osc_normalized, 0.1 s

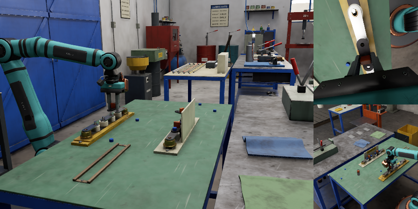R 418 80 85, 0 0 -100, -100 -8 0, 31. Base. Camera 1164 -1110 429, -38 89 -24, 92 39 -2

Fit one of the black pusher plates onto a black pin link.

[0.000, 0.000, -0.014, 0.000, 0.000, 0.000, 0.59, 0.000, 0.000, 0.000]
